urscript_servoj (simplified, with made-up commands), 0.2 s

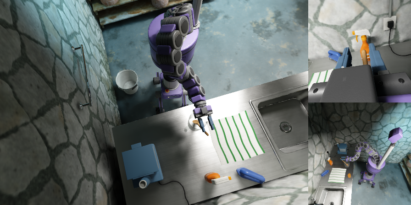R joints -15 19 27 33 -34 -29 -33, 676 114 279, 99 14 -7, 14 -99 -1, 40. Torso joints 307. Base. Camera 815 -121 1212, -33 -5 -94, 8 99 -8
servoj([-0.2662, 0.3237, 0.4676, 0.5808, -0.5892, -0.5007, -0.5823])
rq_move(148)
set_torso([0.307])
set_base([0.000, 0.000, 0.0000])

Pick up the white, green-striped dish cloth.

servoj([-0.2423, 0.2734, 0.4612, 0.6024, -0.5050, -0.4574, -0.6556])
rq_move(93)
set_base([0.000, 0.000, 0.0002])
